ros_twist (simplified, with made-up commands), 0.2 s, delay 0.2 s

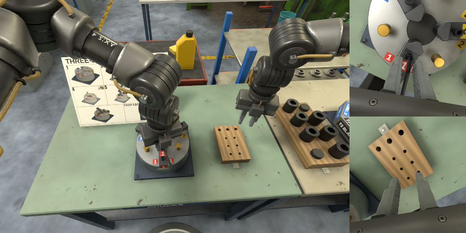R 480 -251 171, 0 0 -100, -29 -96 0, 26. L 399 38 147, 6 3 -100, 36 -93 -1, 18. Base. Camera 125 -1 648, 62 0 -78, -1 -100 0

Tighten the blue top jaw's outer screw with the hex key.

right_twist: {linear: {x: 0.000, y: 0.000, z: 0.000}, angular: {x: 0.00, y: 0.00, z: 0.00}}
right_gripper: {position: 0.026}
left_twist: {linear: {x: 0.005, y: -0.007, z: -0.001}, angular: {x: 0.00, y: 0.00, z: 0.00}}
left_gripper: {position: 0.018}
cmd_vel: {linear: {x: 0.000, y: 0.000}, angular: {z: 0.00}}
